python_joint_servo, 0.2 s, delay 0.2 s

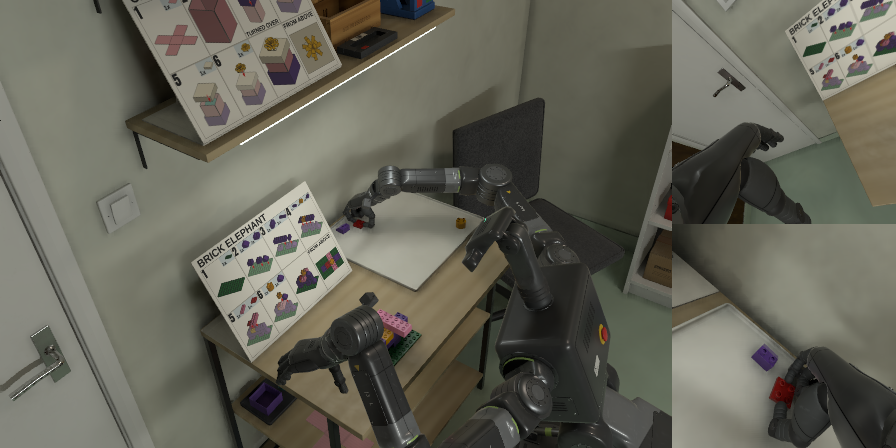R joints 131 49 -102 75 77 -64 40, 733 -351 785, 0 0 -100, 98 -17 0, 15, tips 17 25 106, 18 68 108, 6 43 67, -10 40 60, -21 40 54. L joints 147 69 -69 93 90 -108 24, 500 411 1015, 0 0 -100, -100 0 0, 96, tips 15 12 123, 21 -106 124, 4 -106 125, -13 -107 122, -28 -104 102. Torso joints 54. Base. Camera 78 1090 2001, 36 -71 -61, -91 -41 -7
right.servo_j([2.279, 0.857, -1.777, 1.310, 1.352, -1.118, 0.693])
right.gripper.move(0.015)
right.move_thumb(0.017, 0.025, 0.106)
right.move_index(0.018, 0.068, 0.108)
right.move_middle(0.006, 0.043, 0.067)
right.move_ring(-0.010, 0.040, 0.060)
right.move_little(-0.021, 0.040, 0.054)
left.servo_j([2.572, 1.208, -1.209, 1.625, 1.565, -1.880, 0.412])
left.gripper.move(0.096)
left.move_thumb(0.015, 0.012, 0.123)
left.move_index(0.021, -0.106, 0.124)
left.move_middle(0.004, -0.106, 0.125)
left.move_ring(-0.013, -0.107, 0.122)
left.move_little(-0.028, -0.104, 0.102)
torso.move(0.054)
base.move(0.000, 0.000, 0.000)

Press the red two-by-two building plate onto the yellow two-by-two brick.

right.servo_j([2.414, 0.807, -1.750, 1.300, 1.414, -1.272, 0.694])
right.gripper.move(0.001)
right.move_thumb(0.017, 0.027, 0.105)
right.move_index(0.018, 0.063, 0.107)
right.move_middle(0.006, 0.044, 0.065)
right.move_ring(-0.010, 0.041, 0.058)
right.move_little(-0.021, 0.041, 0.052)
left.servo_j([2.569, 1.210, -1.209, 1.628, 1.566, -1.878, 0.413])
torso.move(0.055)
